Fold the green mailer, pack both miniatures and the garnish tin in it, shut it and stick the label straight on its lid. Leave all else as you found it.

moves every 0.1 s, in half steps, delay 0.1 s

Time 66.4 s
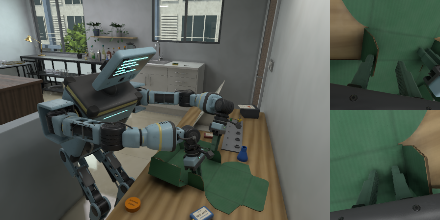C521 R541652432522597486447500415025e452597428 L565634472481593468451463421039e536596553

R499486498
L500500500
hold
hold
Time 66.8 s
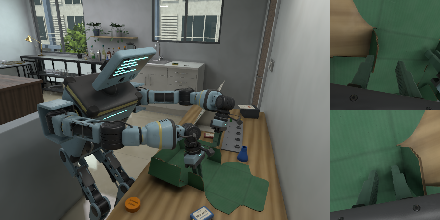C521 R541650432522596486447500415025e452596428 L566633473482594471451466420039e536595552

hold
R499496531499466498500 L500496504502526490500
R495490562499434498500e486494478 L500492511506554480500
R491488577501422497500e486492480 L500488511507564477500
R488486580501422497500e489496485 L500490511507562477500
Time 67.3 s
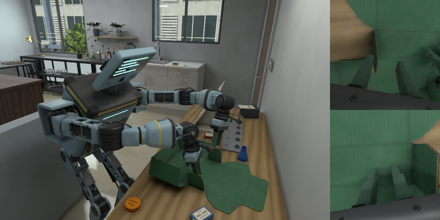C521 R540649440527596493476500403025e450595425 L566632474484596478429473435039e535593550

R486486585503422497500e497500493 L501494508507562477500
R485490588504422498504 L501500506507564477540
R483490589504422498500 L500500504505566476540
R481492585503422497516 L497506503505570476540
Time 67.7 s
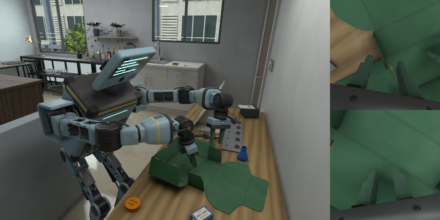C521 R538646456529595509526501404029e450595424 L566630476492599487406488468048e534591548

R483494574503428497500 L499510503505572476500e502492510
R484498562503434497517 L501516502506572475530
R489504543503444497500e511510515 L503520501507574477500
R493512523501456497500e504510509 L502530499508570479500
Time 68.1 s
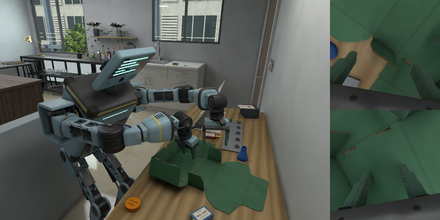C521 R533645474521594526576501435060e452599428 L566633476506599492404508527107e535590551

R497536508501476497500e504520505 L502556499505544487500
R499556503 L500576500
R500548500500500500500 L500560500
R500524500 L500528500
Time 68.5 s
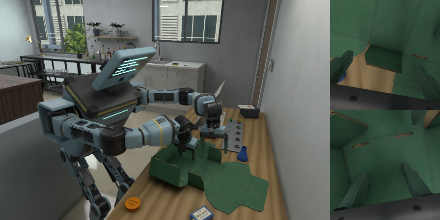C521 R533652475518594529585500447060e452604428 L566646476512599493416514552107e536596553

R500520500 L500512500
R500524500 L502512499
L502508499
hold
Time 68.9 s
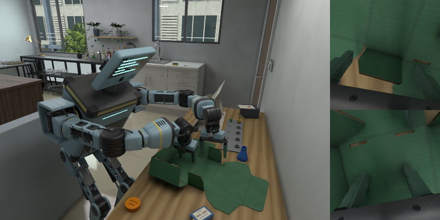C521 R533652475519594530585500447060e452604428 L566648476512599493416514552107e536597553

hold
hold
L493502508
L482500515
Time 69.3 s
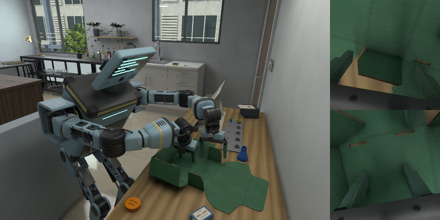C521 R533652475519594530585500447060e452604428 L565648477512599493416514552107e536597554

L484496514
L491488509501502502500
L490486507502502504500
L486482508502502505500
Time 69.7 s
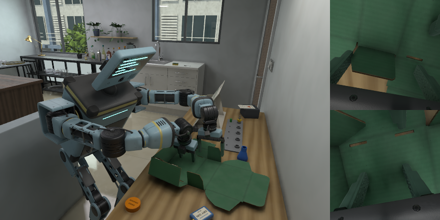C521 R533652475519594530585500447060e452604428 L563646479512599492416514552108e537596557

L482476513505502506500
L477472517506502508500
L470472520511502515500
L464472523514502522500e497478493
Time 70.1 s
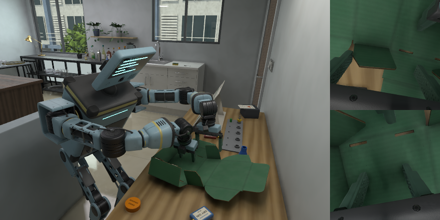C521 R533652475518594530585500447060e452604428 L559639482507600495416508553108e536594558

R500524500498500501500 L461476524514504522500
L460484527513504518500
L459494530511502515500
L458502528510502513500
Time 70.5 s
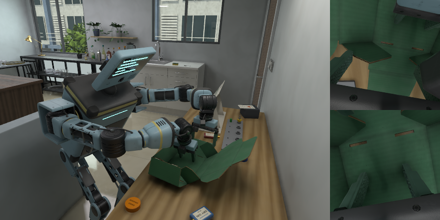C521 R533652475519594530585500447060e453604428 L551634487496600502416496555107e536590559

L461508526508500512500
L466514522508500512500
L473516519508500512500
L480516514509500509500
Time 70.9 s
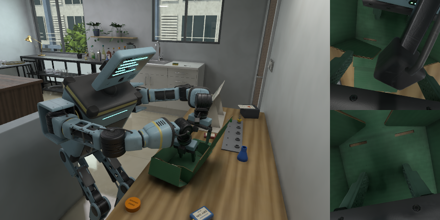C521 R533652475519594530585500447060e453604428 L544633491492600505417491555107e537591562

L489520509503500503500
L495522504498500495497
L504522500496502495500
L511520495498502496488
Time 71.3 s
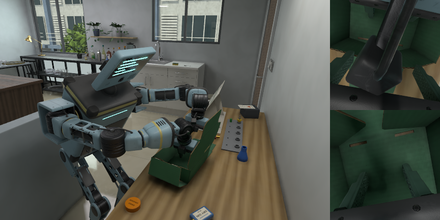C521 R533652475519594530585500447060e453604428 L542635492495600503417494555104e537592565

L513520494498502495500
L510520493495502494486
L506522495497500497500
L505520498499500498500
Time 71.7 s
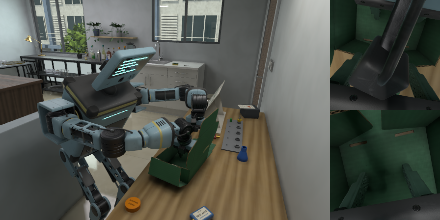C521 R533652475519594530585500447060e453604428 L544636491500600499417501556077e537592566

hold
hold
R500504500
R498478496499504503500
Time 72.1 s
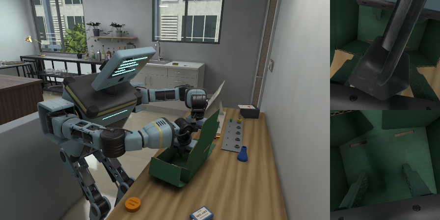C521 R533652475518594530585500448060e453604428 L544636491501600499417502556077e537593567

R489438476504528509500
R479404453509554516500e476442462
R467398436513564518500e464438448 Le499500498
R460406426513564518500e456444445
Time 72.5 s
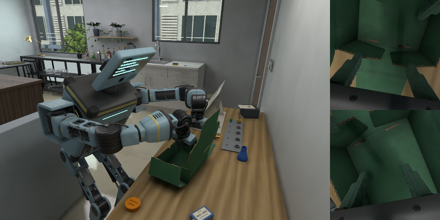C521 R529638469519594529568509428060e450598424 L544636491501600498417502556077e537593567

R454416418515562518500
R450424415515560518500
R447438408515562518500
R446448404516564517521e428474443
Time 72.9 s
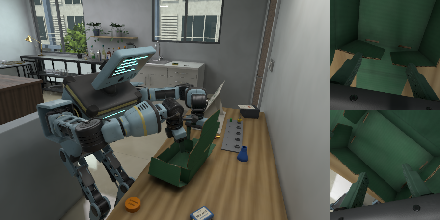C521 R517618449521593530521526406060e435587408 L544636491501600498417502556077e537591567

R444468405522566519500
R447490412524568520540
R461524432530568522500
R475558459531562521517
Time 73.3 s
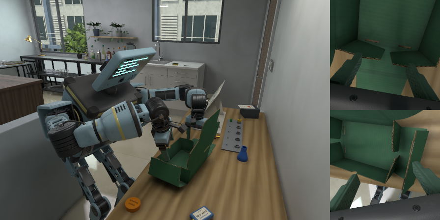C521 R506614432524591534476540411100e423586399 L544636491501600498417502556077e537592567

R490570483520538515500e469536479
R499566498e490526492
R505564506e498526496
R504568505e498532496
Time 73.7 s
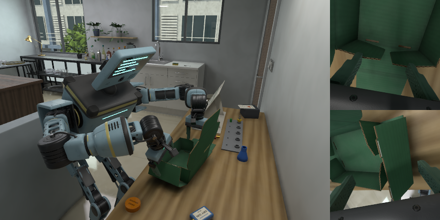C521 R504630429525588540453547425110e416595394 L544636491501600498417502556077e537592567

R506562504e497530497
R506558504e502526499
R503538503e497516499
hold
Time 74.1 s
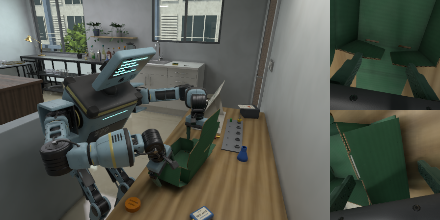C521 R505641430525588540453547425110e416600394 L544636491501600498417502556077e537592567

R504500498502500499500
hold
hold
hold
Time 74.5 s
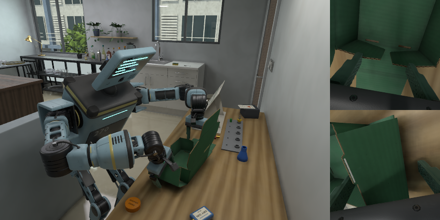C521 R505641430525588540454547425110e416600394 L544636491501600498417502556077e537591567

hold
hold
R504500498
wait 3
R509504511 L499520503
R515504524 L497520503503500503497
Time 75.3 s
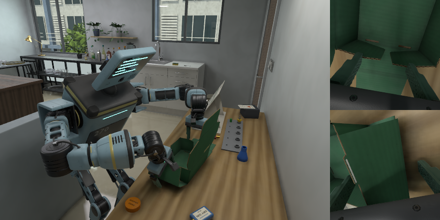C521 R505641430525588540454547425110e417600394 L544636491501600498417502556077e537591567

R515498524502500499500
R509488516
R507482510505500498500 L498520501
R509478509506500495500
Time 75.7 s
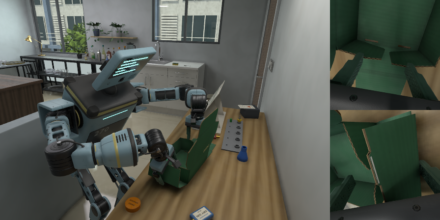C521 R508640434526588541454548426110e419600395 L544636491501600499417502556073e537592567

R509478511508500494500
R511478515509500496494
R511482515513500494500
R512482517516500491492
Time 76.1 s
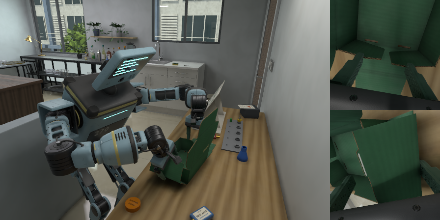C521 R509635436529584546456554428106e419600396 L544636491501600499417501556073e537592567

R513482518517500488500
R514480522518500487500
R514484522519500489500e495514498
R514490520516500491494e497512499
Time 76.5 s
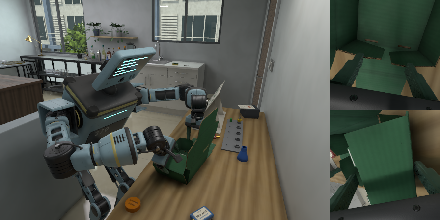C521 R512630441536574557461567437098e418603395 L544636491501600499417501556073e537591567

R511498515510500493500e503510501
R509504511504500498488
R508508503499500503500
R507512497494500505487
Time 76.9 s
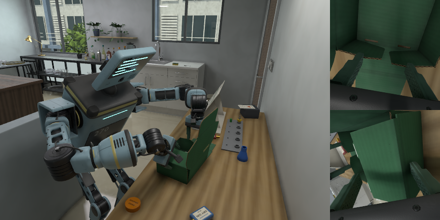C521 R513630444538570561463572441081e419605395 L544636491501600499417501556073e537591567

R505520496479500512500
R504524500465500520500
R505522502457502522500
R508522499451506518496
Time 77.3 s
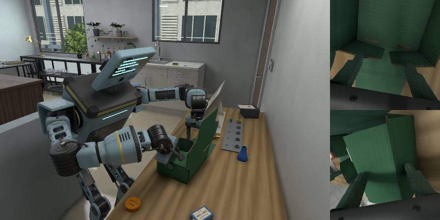C521 R514634443530583547456555429068e426597400 L544636491501600499417501556073e537591567

R508522494447508513500e540444535
R509526491445508509496e537444538
R508530490445506505500 L499522503
R509530487447504500494 L499524503503500501485
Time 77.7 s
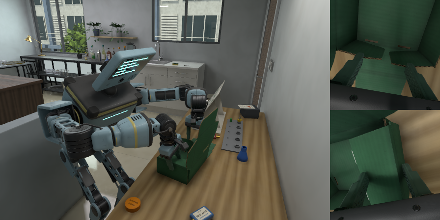C521 R516639443523597509448520417060e434586408 L544636491501600499417501556073e537592567

R509532487459502492500 L499526503
R512530488472500486495
R508522488483500488496
R504512494491500491496
